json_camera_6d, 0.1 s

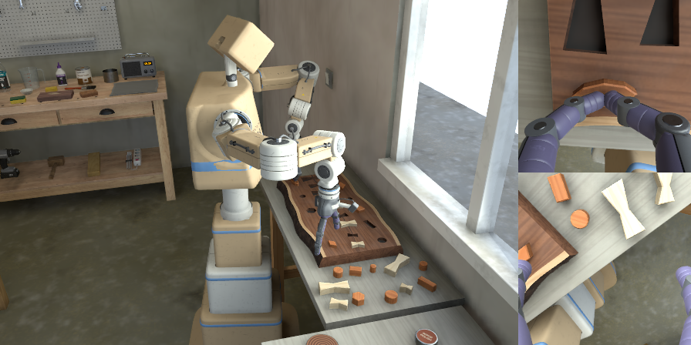R 205 195 1443, 4 89 45, -50 41 -76, 126, tips 0 -74 146, 0 74 147. L 150 21 2019, 4 90 44, 34 41 -85, 0, tips 0 7 145, 0 -7 145. Base. Camera 996, -4 -89 -45
{"right": {"position": [0.205, 0.195, 1.443], "rotation": [0.865, 0.196, -0.462, -0.500, 0.407, -0.764], "gripper": 0.126, "thumb": [0.000, -0.074, 0.146], "index": [0.000, 0.074, 0.147]}, "left": {"position": [0.150, 0.021, 2.019], "rotation": [0.941, -0.185, 0.283, 0.336, 0.406, -0.850], "gripper": 0.000, "thumb": [0.000, 0.007, 0.145], "index": [0.000, -0.007, 0.145]}, "base": [0.000, 0.000, 0.000]}

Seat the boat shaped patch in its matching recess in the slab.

{"right": {"position": [0.206, 0.195, 1.443], "rotation": [0.865, 0.196, -0.461, -0.500, 0.406, -0.765], "gripper": 0.126, "thumb": [0.000, -0.074, 0.146], "index": [0.000, 0.074, 0.147]}, "left": {"position": [0.149, 0.034, 2.028], "rotation": [0.939, -0.184, 0.290, 0.342, 0.411, -0.845], "gripper": 0.000, "thumb": [0.000, -0.003, 0.141], "index": [0.000, 0.009, 0.139]}, "base": [0.000, 0.000, 0.000]}
